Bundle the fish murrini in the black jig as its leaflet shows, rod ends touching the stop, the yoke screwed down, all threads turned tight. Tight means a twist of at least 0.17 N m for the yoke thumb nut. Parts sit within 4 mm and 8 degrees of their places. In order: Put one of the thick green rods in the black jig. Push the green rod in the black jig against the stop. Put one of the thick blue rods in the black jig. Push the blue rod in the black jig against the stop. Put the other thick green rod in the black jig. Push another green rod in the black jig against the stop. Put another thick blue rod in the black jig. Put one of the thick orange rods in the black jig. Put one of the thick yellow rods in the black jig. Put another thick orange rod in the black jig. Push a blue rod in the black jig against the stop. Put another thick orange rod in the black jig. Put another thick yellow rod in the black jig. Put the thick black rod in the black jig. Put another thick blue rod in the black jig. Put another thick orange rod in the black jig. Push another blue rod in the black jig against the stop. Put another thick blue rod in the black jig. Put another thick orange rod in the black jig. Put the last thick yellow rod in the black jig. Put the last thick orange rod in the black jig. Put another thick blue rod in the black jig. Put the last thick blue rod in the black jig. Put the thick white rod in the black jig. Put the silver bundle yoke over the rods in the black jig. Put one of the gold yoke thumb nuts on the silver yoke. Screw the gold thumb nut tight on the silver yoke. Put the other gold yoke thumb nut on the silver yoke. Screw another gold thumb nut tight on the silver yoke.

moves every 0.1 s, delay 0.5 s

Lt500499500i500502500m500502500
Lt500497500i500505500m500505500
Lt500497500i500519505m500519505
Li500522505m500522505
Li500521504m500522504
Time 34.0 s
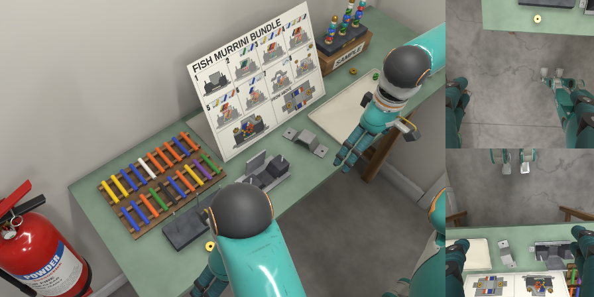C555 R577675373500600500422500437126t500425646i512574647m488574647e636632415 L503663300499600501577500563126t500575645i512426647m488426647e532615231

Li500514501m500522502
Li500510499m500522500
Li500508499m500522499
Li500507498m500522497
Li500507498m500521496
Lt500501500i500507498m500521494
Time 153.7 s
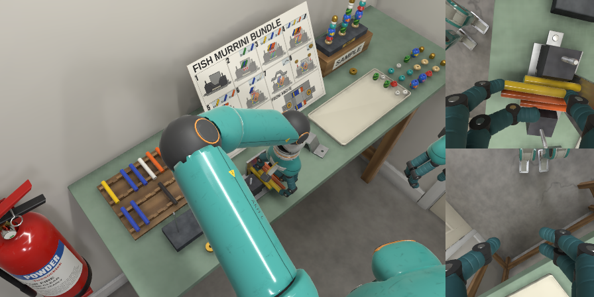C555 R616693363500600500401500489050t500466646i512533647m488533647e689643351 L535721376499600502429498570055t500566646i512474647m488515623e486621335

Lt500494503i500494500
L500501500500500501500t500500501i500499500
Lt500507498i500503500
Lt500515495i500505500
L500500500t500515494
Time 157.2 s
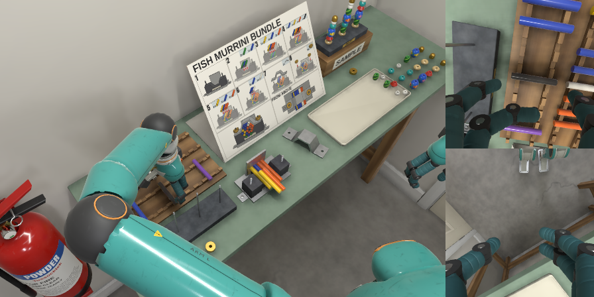C555 R616693363500600500401500489050t500466646i512533647m488533647e689643351 L467720370501600499429501570063t500572646i512469646m488515623e458626304

L501512500
L500513500
L500511500
hold
L500502500
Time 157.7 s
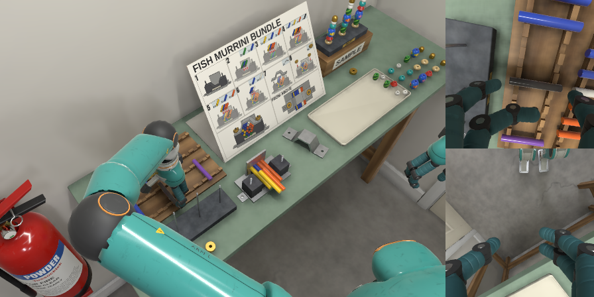C555 R616693363500600500401500489050t500466646i512533647m488533647e689643351 L467723369501600500429501570063t500572646i512469646m488515623e458627305

hold
hold
Lt500496500i500507500
hold
hold
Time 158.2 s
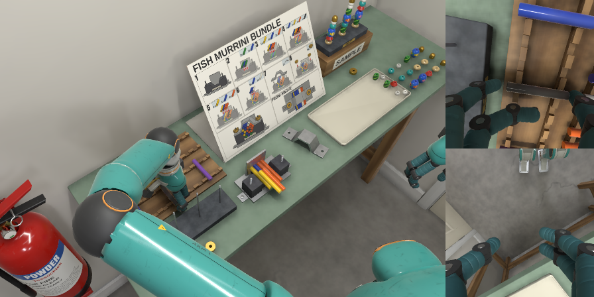C555 R616693363500600500401500489050t500466646i512533647m488533647e689643351 L468728369501600500429501570063t500572645i512469646m488515623e458629307

Lt500496500
Lt500495500i500503500
Lt500493500i500505500
Lt500492500i500506500
Lt500494501i500509499
Lt500496502i500511498
Lt500496503i500511497
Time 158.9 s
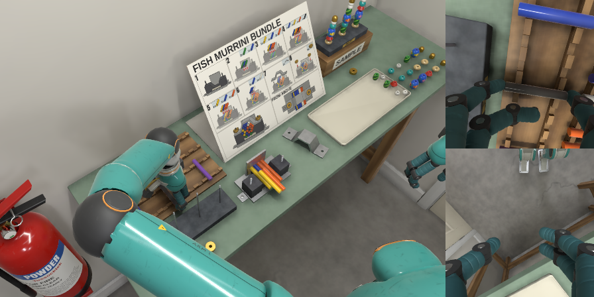C555 R616693363500600500401500489050t500466646i512533647m488533647e689643351 L468728369501600500429501570056t500568645i512474647m488515623e458629307

hold
hold
L500489500
L501476500
L502463501
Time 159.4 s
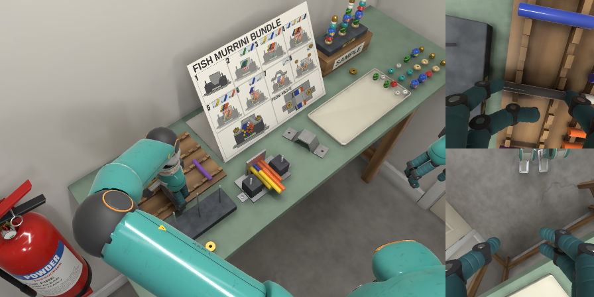C555 R616693363500600500401500489050t500466646i512533647m488533647e689643351 L468728369501600499429501570055t500567645i512474648m488515623e458629307

L505457503
L515464511
L527476520
L536487525e518490527
L542494525500501501500
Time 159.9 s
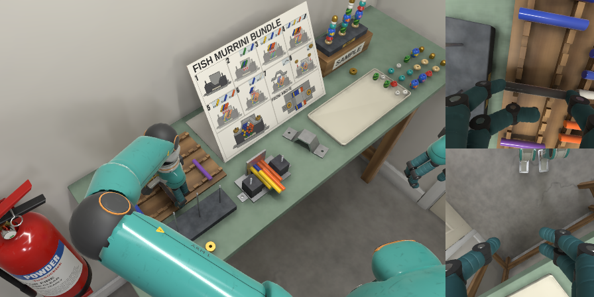C555 R616693363500600500401500489050t500466646i512533647m488533647e689643351 L468721370501600500429501570056t500568646i512475647m488515623e457626303

L546497519
L549497511
L550498504501500500500
L551498499
L551498496
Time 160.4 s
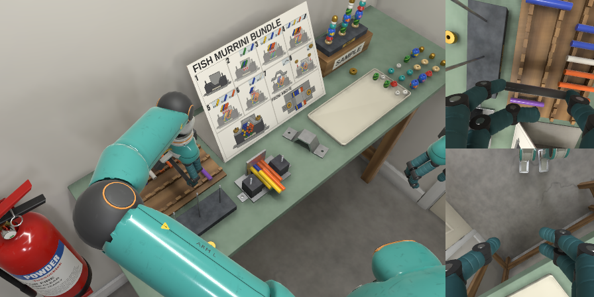C555 R616693363500600500401500489050t500466646i512533647m488533647e689643351 L481706378500600500429500571056t500568646i512475647m488515623e464620312

L551497496501501500500e522490516
L550498495e525489517
L550498494
L547505495500500500500
L540510498
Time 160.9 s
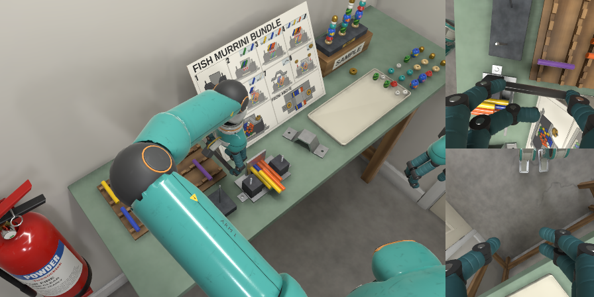C555 R616693363500600500401500489050t500466646i512533647m488533647e689643351 L506705382499600500430499571056t500568646i512475647m488515623e472618321

L523525500
L508536502
L500534503500500500500
L498524503
L499512502
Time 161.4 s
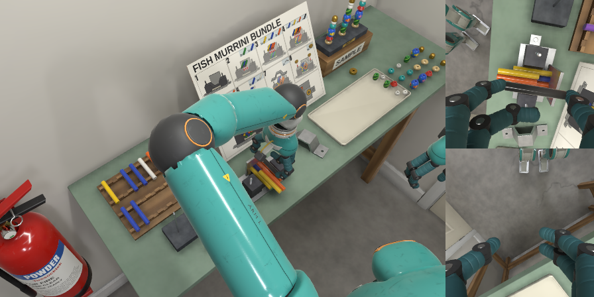C555 R616693363500600500401500489050t500466646i512533647m488533647e689643351 L536706379499600502430498572056t500568646i512475647m488515623e488614332

hold
hold
hold
Lt500499502i500494500
Lt500494503i500492500
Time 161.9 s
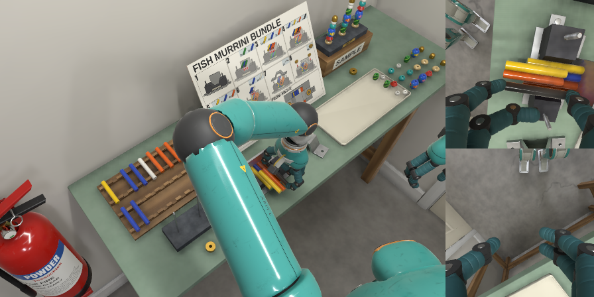C555 R616693363500600500401500489050t500466646i512533647m488533647e689643351 L539721380499600501430499572056t500568646i512475647m488515623e491622338

Lt500493504
Li500493499
Lt500498502i500499500
Lt500506499i500502500
Lt500514495
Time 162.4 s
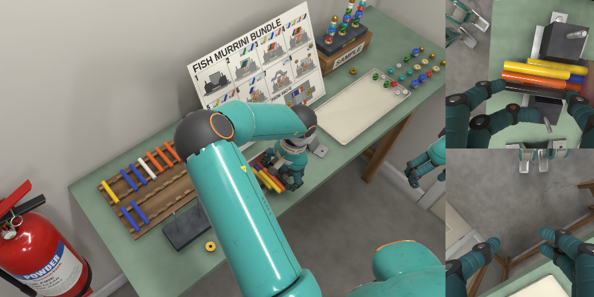C555 R616693363500600500401500489050t500466646i512533647m488533647e689643351 L539721380499600501430498572056t500568646i512474647m488515623e491622338

Lt500515494i500503500
Lt500515493
Lt500508496
Lt500510495
Lt500510494
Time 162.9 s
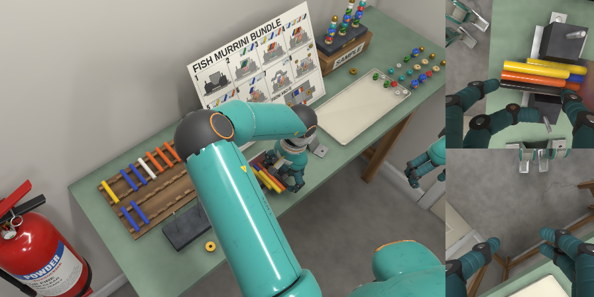C555 R616693363500600500401500489050t500466646i512533647m488533647e689643351 L540721380499600502430498572058t500567649i512468647m488515623e491622338

L499498501t500508495
L499488501t500505497
L499476500t500500499
L499466500t500497502
L497464501t500490504
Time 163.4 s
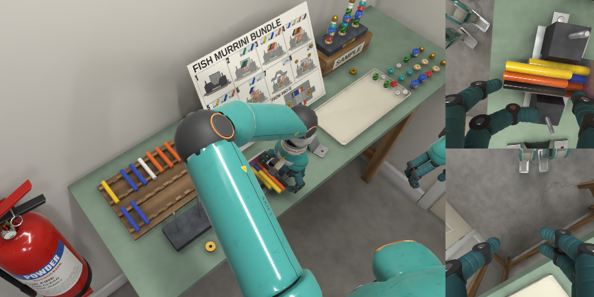C555 R616693363500600500401500489050t500466646i512533647m488533647e689643351 L540721379499600501430499572068t500577645i512470647m488515623e491622338

L486476504t500492504
L473491507t500497501e486497489
L460502510i500499500e482503489
L453505512499500499500
L449508512
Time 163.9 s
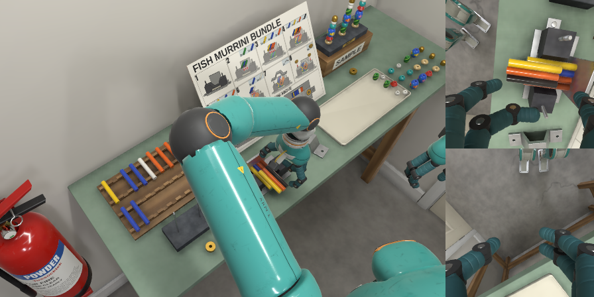C555 R616693363500600500401500489050t500466646i512533647m488533647e689643351 L539712379499600502430498572068t500578643i512470647m488515623e490617335

L450507511
L450507510t500503499
L450507509
L450507503
L450508494500499500500
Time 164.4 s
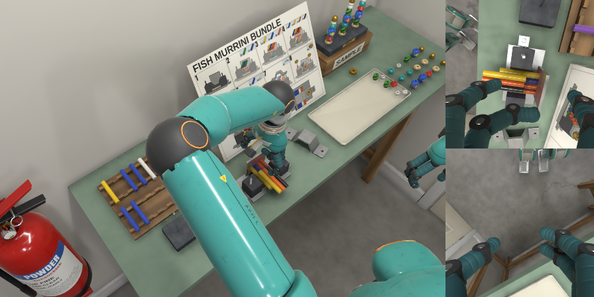C555 R616693363500600500401500489050t500466646i512533647m488533647e689643351 L520707384500600500430499572063t500572646i512469647m488515623e479618328

L452508484e481503479
L455508476t500499501
L459507470500500500500t500498501
L462507466t500497501
L462507465t500498500
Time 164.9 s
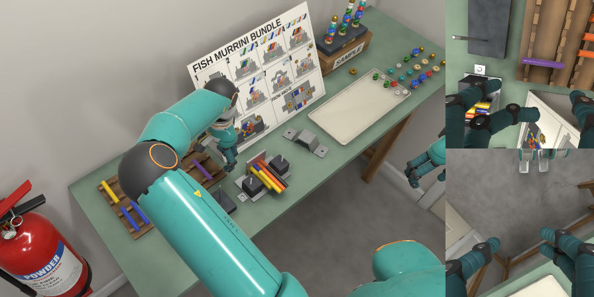C555 R616693363500600500401500489050t500466646i512533647m488533647e689643351 L492711388500600500430500571066t500575645i512469647m488515623e469624321

L463507465
L464508465499500499500
L466508468
L475511477t500501500
L485514486t500502500
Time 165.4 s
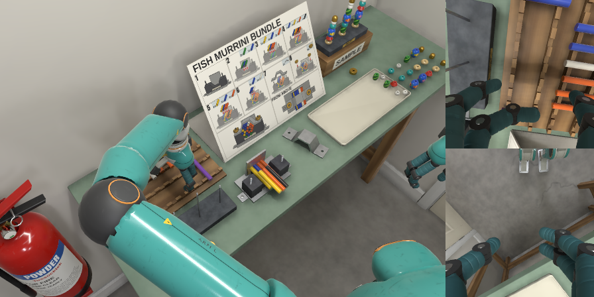C555 R616693363500600500401500489050t500466646i512533647m488533647e689643351 L470715375500600500429500571064t500573646i512469647m488515623e459625307

L494510494500499501500
hold
L500500500
hold
L500501500t500499500
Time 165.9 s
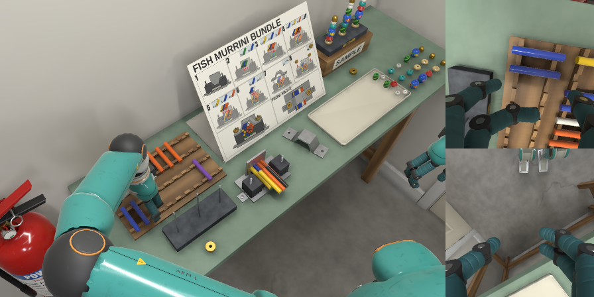C555 R616693363500600500401500489050t500466646i512533647m488533647e689643351 L451721357501600499430501571064t500573646i512469647m488515623e452628290

L500506501
L499510501t500499500
L499512501t500499500e502501509
L500511500
L500506501500500500500
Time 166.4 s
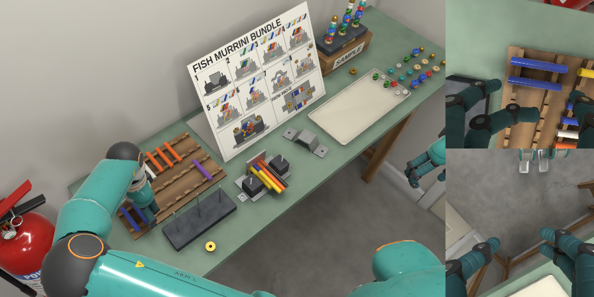C555 R616693363500600500401500489050t500466646i512533647m488533647e689643351 L450722356500600500429500570065t500574646i512469647m488515623e452628290

L500503500t500501500
hold
hold
Lt500497500i500507500
Lt500497499
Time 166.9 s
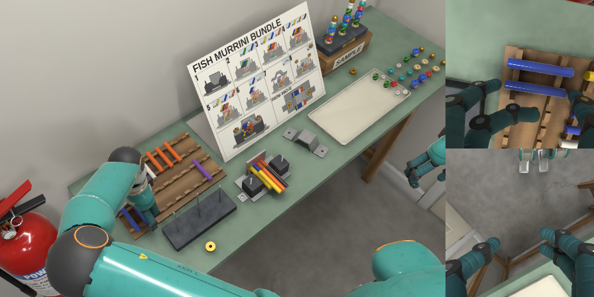C555 R616693363500600500401500489050t500466646i512533647m488533647e689643351 L450728357500600499429501570063t500572646i512469647m488515623e452629293

Lt500497499
Lt500495500
Lt500493501
Lt500491501i500502499
Li500503499
Li500506498
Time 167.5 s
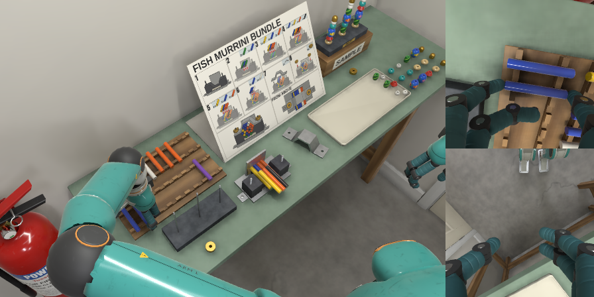C555 R616693363500600500401500489050t500466646i512533647m488533647e689643351 L450728357500600499429501570058t500570645i512474647m488515623e452629293

Lt500498501i500508498
Lt500500501i500511497
Lt500499502i500511497
hold
L500498500
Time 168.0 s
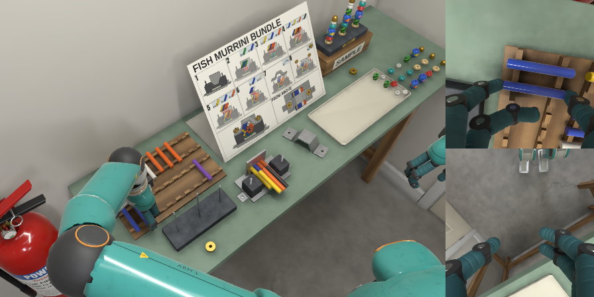C555 R616693363500600500401500489050t500466646i512533647m488533647e689643351 L450728357500600499429501570054t500565645i512472647m488515623e452629293

L501489500
L502479501
L509478508
L518483516
L528489525
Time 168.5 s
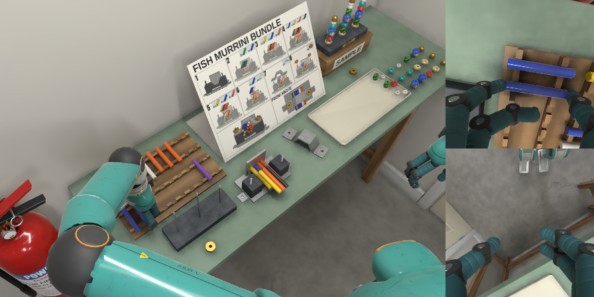C555 R616693363500600500401500489050t500466646i512533647m488533647e689643351 L450728357500600499429501570057t500569646i512476646m488515623e452629293

L534493532
L537494534
L538494534e518495534
L539494533501500501500
L540494529
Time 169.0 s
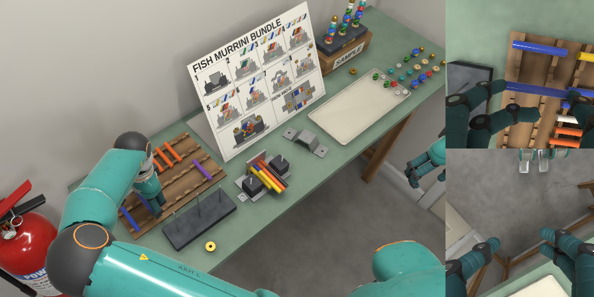C555 R616693363500600500401500489050t500466646i512533647m488533647e689643351 L458718363500600499429501570057t500569646i512476646m488515623e454626296

L544493522
L547493514501500500500
L549494504
L549494495e516488512
L549494489
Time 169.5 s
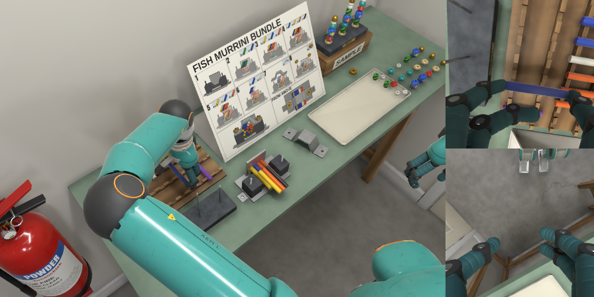C555 R616693363500600500401500489050t500466646i512533647m488533647e689643352 L480715381499600500429500570057t500569646i512476646m488515623e464625315

L548494485500500500500
L548495483
L547495484501500501500
L543496485
L536500488
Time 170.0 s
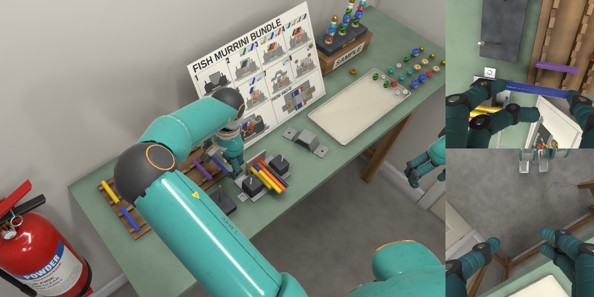C555 R616693363500600500401500489050t500466646i512533647m488533647e689643351 L507711382499600501429499570057t500569646i512476646m488515623e473620323

L521513494
L508525499
L500527502
L498521503e505509508
L499512501
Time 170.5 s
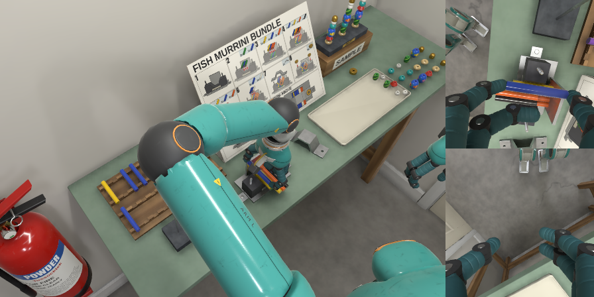C555 R617693363500600500401500489050t500466646i512533647m488533647e689643351 L531710373498600502429497570057t500569646i512476646m488515623e482615328

L500504500
hold
hold
Lt500500501i500492500
Lt500496503
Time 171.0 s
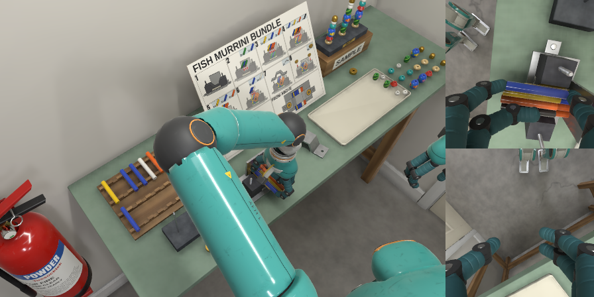C555 R616693363500600500401500489050t500466646i512533647m488533647e689643352 L533721373499600501429498570057t500569646i512476646m488515623e485620333

Lt500493504
Lt500499501i500495500
Lt500507498i500499500
Lt500514495i500501500
Lt500515494
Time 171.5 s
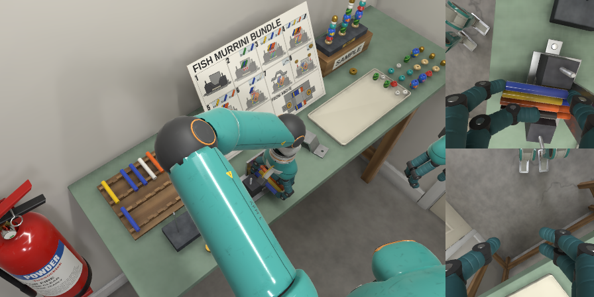C555 R616693363500600500401500489050t500466646i512533647m488533647e689643351 L533721373499600502429498570058t500569647i512472646m488515623e485620333

Lt500507497
Lt500503498
L499500501t500502498
Lt500500498
Lt500498499
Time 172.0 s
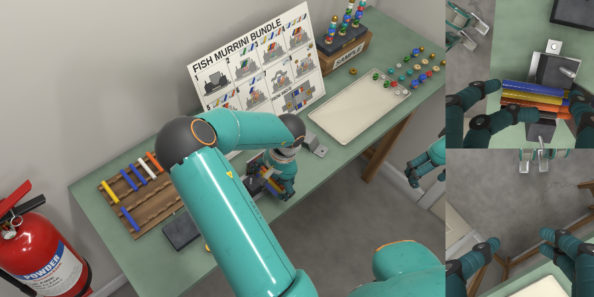C555 R616693363500600500401500489050t500466646i512533647m488533647e689643351 L533721373499600502429498570068t500577645i512469646m488515623e485620333

L500498500t500494501
L500488500t500494502
L500476500t500497502
L499471500
L495473502i500500501
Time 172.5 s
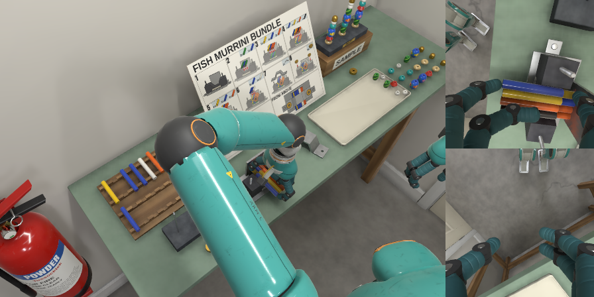C555 R616693363500600500401500489050t500466646i512533647m488533647e689643351 L533721373499600502429498570068t500577643i512469646m488515623e485620333

L483486508
L470499514499500500500
L460506518
L454507521499500499500
L452507522
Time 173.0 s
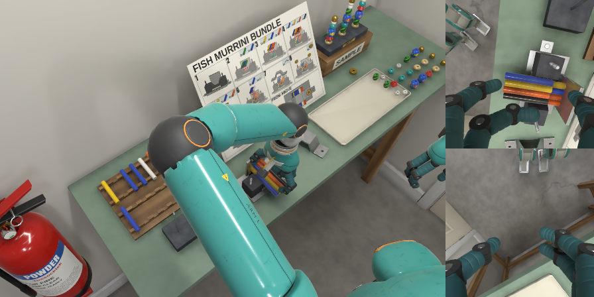C555 R616693363500600500401500489050t500466646i512533647m488533647e689643351 L531710374499600502429498570063t500572645i512469646m488515623e482615329

L452508522e491512497
L453508522500500500500t500501500e494512500
L453507522t500502500e496515502
L452508522500500500500e498517505
L453506522
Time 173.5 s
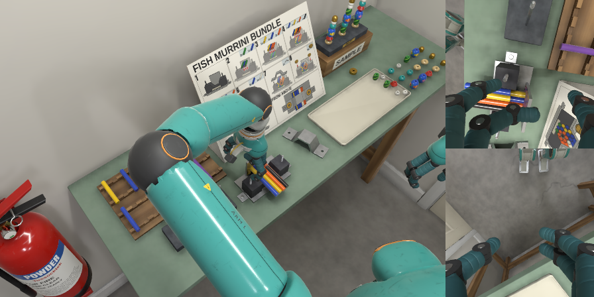C555 R616693363500600500401500489050t500466646i512533647m488533647e689643351 L510711384500600500429500570063t500572646i512469647m488515623e475621325

L454509521
L456506521
L468511515500501500500t500499500
L481515509
L491510505t500499500
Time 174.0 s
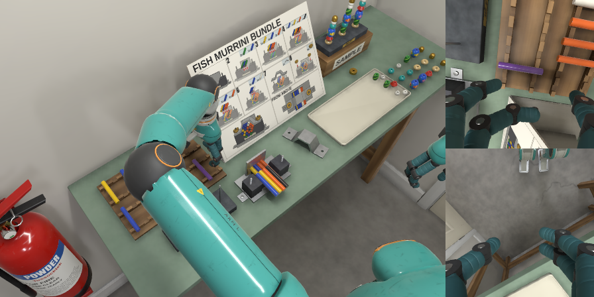C555 R616693363500600500401500489050t500466646i512533647m488533647e689643351 L486715396500600500429501570065t500574645i512469647m488515623e473627326

Lt500499500
hold
hold
L500507499t500501500
L499513499501499500500
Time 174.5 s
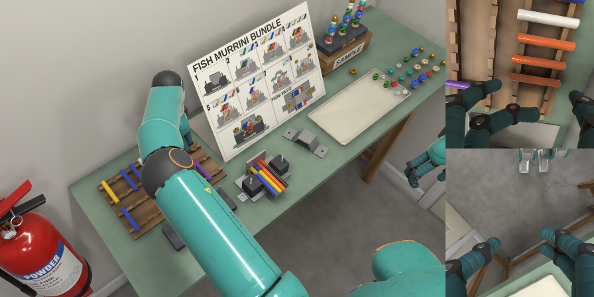C555 R616693363500600500401500489050t500466646i512533647m488533647e689643352 L468722404501600498429502571064t500573646i512469647m488515623e476641333

L499516499t500501500
L500513499t500501500
L500508500
hold
hold
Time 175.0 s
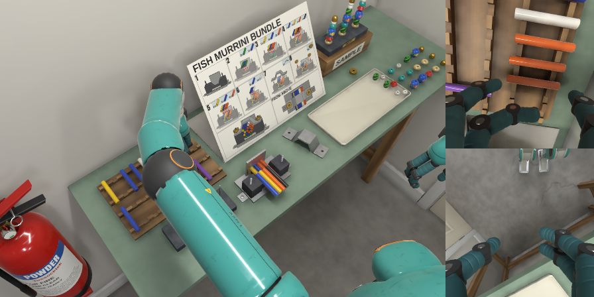C555 R616693363500600500401500489050t500466646i512533647m488533647e689643351 L468725403501600499429501570064t500573646i512469647m488515623e476642333

Lt500499500
Lt500498499i500506500
hold
Lt500497500
Lt500495501
Lt500493501
Lt500492500
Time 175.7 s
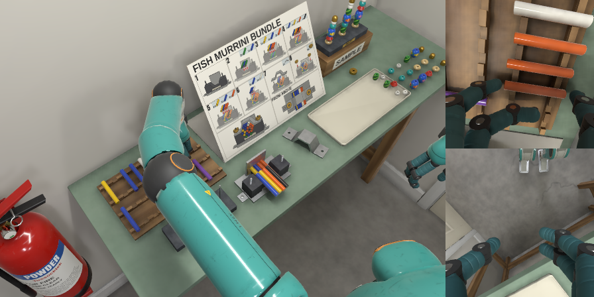C555 R616693363500600500401500489050t500466646i512533647m488533647e689643351 L468728403501600500429501570064t500574646i512469647m488515623e476644333

Lt500493500i500502499
Lt500492500i500504499
Lt500495501i500507498
Lt500499502i500510498
Lt500498502i500511497
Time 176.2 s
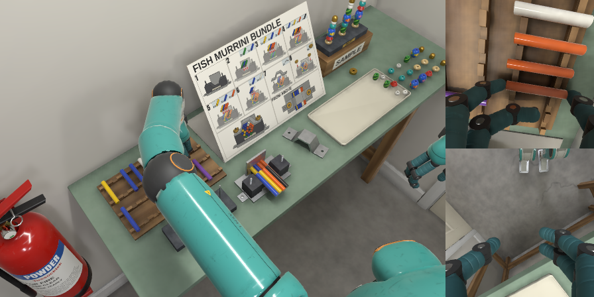C555 R616693363500600500401500489050t500466646i512533647m488533647e689643351 L468728403501600500429501570057t500569646i512474647m488515623e476644333

Lt500497503i500511497
hold
L500499500
L500490500
L502480499
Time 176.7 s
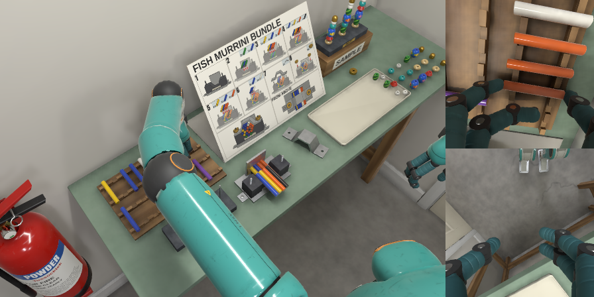C555 R616693363500600500401500489050t500466646i512533647m488533647e689643351 L468728403501600500429501570055t500567645i512474647m488515623e476644333

L511476497
L521479493
L533483490
L542486488
L545487487
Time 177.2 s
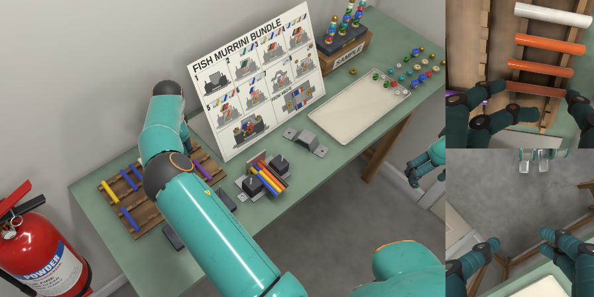C555 R616693363500600500401500489050t500466646i512533647m488533647e689643351 L468725403501600500429500570056t500568646i512476646m488515623e475641332

L545487487e506479498
L546489487500500500500
L546490487
L547494486
L547494486500500500500
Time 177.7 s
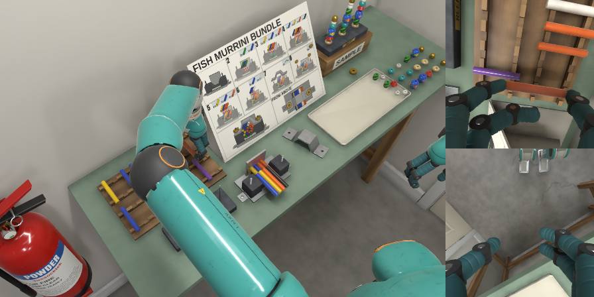C555 R616693363500600500401500489050t500466646i512533647m488533647e689643351 L484715398500600500429500570056t500569646i512476646m488515623e474629328

L547496486
L547498486500500501500
L547499486
L546500486
L541501487e521492510
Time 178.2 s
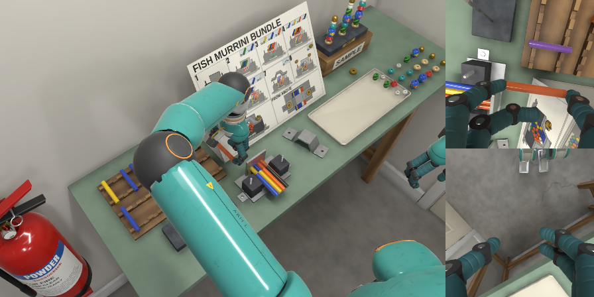C555 R616693363500600500401500489050t500466646i512533647m488533647e689643351 L510710391500600501429499570056t500569646i512476646m488515623e479621329

L533505490
L520516496
L506526501
L499527502500500500500
L498521502
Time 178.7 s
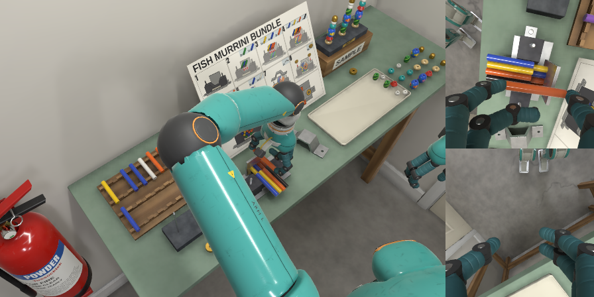C555 R616693363500600500401500489050t500466646i512533647m488533647e689643351 L533709383499600501429498570056t500569646i512476646m488515623e487617333

L499511501
hold
hold
hold
Lt500497502i500492500
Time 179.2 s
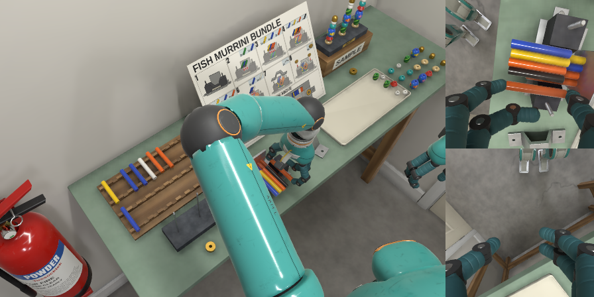C555 R616693363500600500401500489050t500466646i512533647m488533647e689643351 L543719381499600501429499570056t500569646i512476646m488515623e494621339

Lt500494503
Lt500493504i500492500
Li500494500
L501501500500501500500t500497502i500499500
Lt500504499i500501500
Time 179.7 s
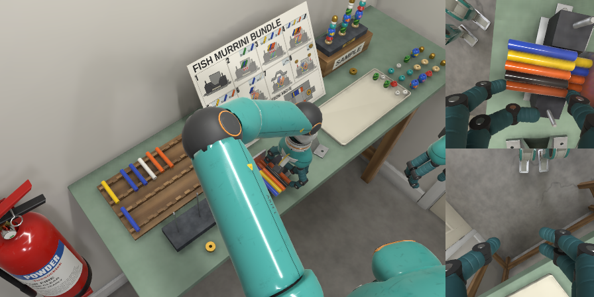C555 R616693363500600500401500489050t500466646i512533647m488533647e689643351 L542721381499600501429498570057t500569646i512475646m488515623e494622339

Lt500511496i500502500
Lt500515493i500502500
Lt500513494
Lt500505497
hold
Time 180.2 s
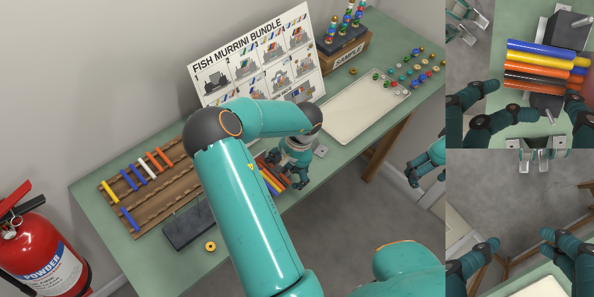C555 R616693363500600500401500489050t500466646i512533647m488533647e689643351 L542721381498600502429498570060t500568649i512468646m488515623e494622339

Lt500502498
L499500501501500501500t500502497
L500498499505500504500
L501496497510499508500t500501499
L501496495513499511500t500494503
